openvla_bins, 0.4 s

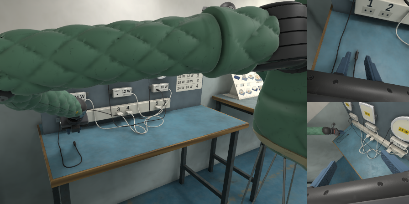R 227 -345 1142, -76 64 8, -1 -14 99, 110. L -376 136 1010, -32 54 78, 89 -11 45, 34. Camera 527, 3 -95 -30

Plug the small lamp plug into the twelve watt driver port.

128 128 128 128 128 128 255 121 156 154 130 128 128 51
